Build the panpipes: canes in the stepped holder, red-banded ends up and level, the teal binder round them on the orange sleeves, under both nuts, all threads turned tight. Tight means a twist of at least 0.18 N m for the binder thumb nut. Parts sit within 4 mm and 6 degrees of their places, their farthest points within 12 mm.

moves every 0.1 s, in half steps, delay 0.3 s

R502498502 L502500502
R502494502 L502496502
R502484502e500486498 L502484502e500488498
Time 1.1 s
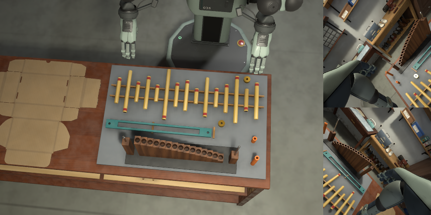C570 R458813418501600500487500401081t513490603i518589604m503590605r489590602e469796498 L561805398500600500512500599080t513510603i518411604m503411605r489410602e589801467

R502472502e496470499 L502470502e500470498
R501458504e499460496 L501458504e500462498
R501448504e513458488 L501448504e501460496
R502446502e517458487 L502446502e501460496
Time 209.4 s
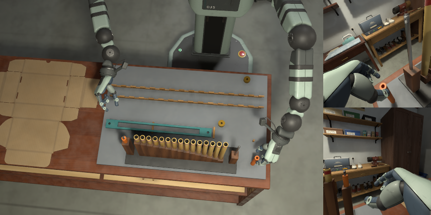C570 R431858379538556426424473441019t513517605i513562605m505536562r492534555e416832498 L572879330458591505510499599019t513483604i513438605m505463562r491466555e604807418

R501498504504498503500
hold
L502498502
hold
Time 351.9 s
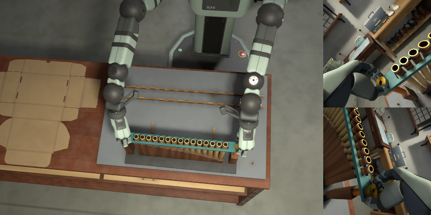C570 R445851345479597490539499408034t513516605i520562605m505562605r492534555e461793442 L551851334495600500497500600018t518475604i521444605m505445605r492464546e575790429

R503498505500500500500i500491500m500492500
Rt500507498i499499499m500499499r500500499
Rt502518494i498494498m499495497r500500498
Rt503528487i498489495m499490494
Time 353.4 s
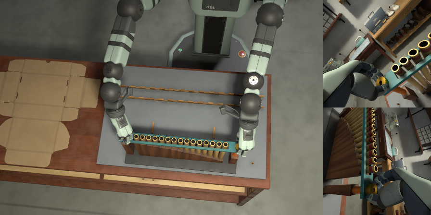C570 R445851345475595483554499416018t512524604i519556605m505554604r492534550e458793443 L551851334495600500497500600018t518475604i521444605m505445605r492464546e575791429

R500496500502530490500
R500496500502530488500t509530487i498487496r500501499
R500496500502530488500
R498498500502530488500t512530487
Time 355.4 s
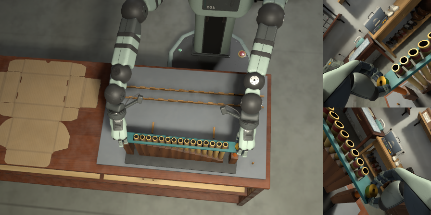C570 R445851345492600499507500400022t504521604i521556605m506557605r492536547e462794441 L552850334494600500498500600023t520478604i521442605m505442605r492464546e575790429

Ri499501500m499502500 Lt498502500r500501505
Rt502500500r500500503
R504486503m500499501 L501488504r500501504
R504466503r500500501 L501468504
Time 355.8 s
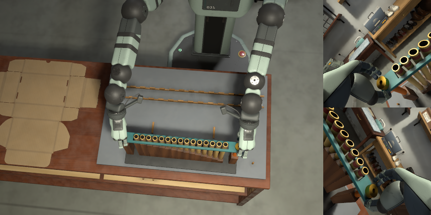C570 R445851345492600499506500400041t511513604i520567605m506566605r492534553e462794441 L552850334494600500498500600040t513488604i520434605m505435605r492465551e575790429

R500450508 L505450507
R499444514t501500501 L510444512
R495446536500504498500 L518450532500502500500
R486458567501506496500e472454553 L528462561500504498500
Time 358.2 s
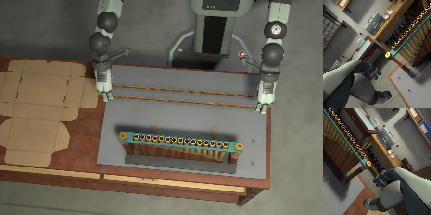C570 R436830381500600500496500400040t512513605i520565605m505565606r492533555e450773476 L567829367500600500505500600040t513488604i520434605m505435605r492466555e585763461

hold
hold
hold
hold
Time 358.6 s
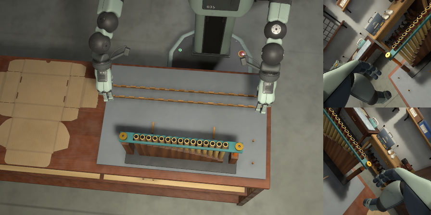C570 R436830381500600500496500400040t512513605i520565605m505565606r492533555e450773476 L567829368500600500505500600040t513488604i520434605m505435605r492466555e585763461

hold
hold
hold
hold
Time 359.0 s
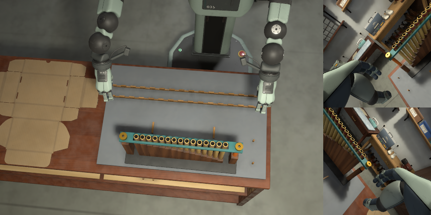C570 R436830381500600500496500400040t512513605i520565605m505565606r492533555e450773476 L567829368500600500505500600040t513488604i520434605m505435605r492466555e585763461

done
